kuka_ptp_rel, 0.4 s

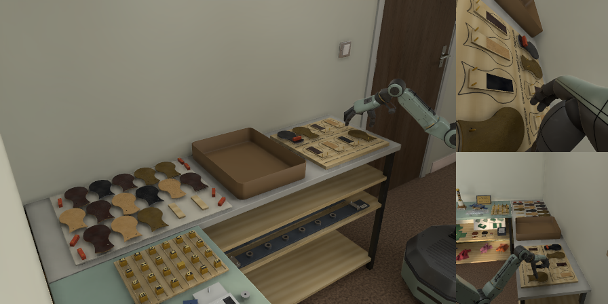R joints 59 17 113 -8 -86 -24, 352 -521 86, -25 -30 -92, 71 -71 4, 98, tips 20 -2 148, 30 117 150, 8 113 150, -13 49 79. Torso joints 593. Base. Camera 1904 676 879, -48 -75 -45, -84 54 -2

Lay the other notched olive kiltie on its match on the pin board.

PTP_REL {A1 -7.42, A2 7.48, A3 -0.31, A4 -5.12, A5 -8.04, A6 3.84}
GRIP(99.4)
SET_index({index_x 0.8, index_y -1.3, index_z 0.0})
